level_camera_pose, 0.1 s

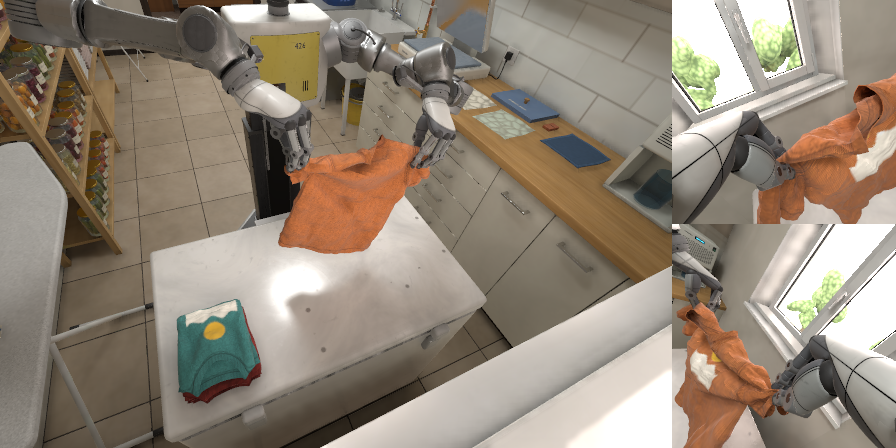R -39 367 483, 22 97 -13, 83 -26 -49, 0, tips 17 40 135, 26 54 136, 7 54 137, -11 51 131. L 235 456 621, -24 94 -26, -35 17 92, 0, tips 17 -43 135, 27 -54 136, 6 -51 136, -11 -51 132. Base. Camera 829, 6 74 66, 100 -9 0
R490592371522597487583474451000t500500500i500500500m500500500r500500500 L559614405476594474465517592000t500500500i500500500m500500500r500500500 B500500500

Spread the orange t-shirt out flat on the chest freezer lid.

R490596370521597485577474441000t507546474i492473485m497483491 L561609404487596476466518592000t506455474i490526486m499514492
